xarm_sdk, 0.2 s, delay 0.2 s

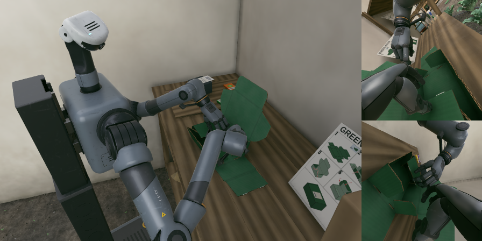R 522 -225 941, 65 -1 -76, 23 95 19, 28, tips 17 16 108, 27 77 110, 6 44 75, -13 40 67. L 511 -74 914, 21 -4 -98, -9 99 -6, 45, tips 17 -13 125, 26 -75 125, 6 -74 125, -15 -74 121. Base. Camera -69 -776 1613, 41 71 -57, 85 -53 -6
right.set_servo_cartesian([522.4, -225.3, 940.5, 165.6, 38.6, 157.1])
right.set_gripper_position(247)
right.move_thumb(17.4, 15.7, 108.5)
right.move_index(26.7, 76.7, 109.7)
right.move_middle(5.6, 43.5, 74.6)
right.move_ring(-13.1, 40.2, 66.8)
left.set_servo_cartesian([510.9, -73.5, 914.3, -176.2, 12.1, -174.1])
left.set_gripper_position(396)
left.move_thumb(17.3, -13.5, 124.7)
left.move_index(26.1, -74.9, 124.8)
left.move_middle(5.6, -74.4, 124.6)
left.move_ring(-15.0, -74.5, 121.0)
base.move(0.0, 0.0, 0.0)

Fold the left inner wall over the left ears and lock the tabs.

right.set_servo_cartesian([559.5, -199.6, 900.9, 171.0, 20.5, 146.9])
right.set_gripper_position(182)
right.move_thumb(17.4, 22.2, 106.8)
right.move_index(26.0, 69.9, 107.6)
right.move_middle(5.6, 44.0, 73.9)
right.move_ring(-13.2, 40.0, 66.3)
left.set_servo_cartesian([513.1, -69.9, 905.5, -175.9, 11.8, -174.1])
left.set_gripper_position(424)
left.move_thumb(19.7, -10.5, 123.8)
left.move_index(26.4, -74.7, 124.8)
left.move_middle(5.6, -74.1, 124.5)
left.move_ring(-15.5, -74.5, 121.0)
base.move(0.0, 0.0, 0.1)
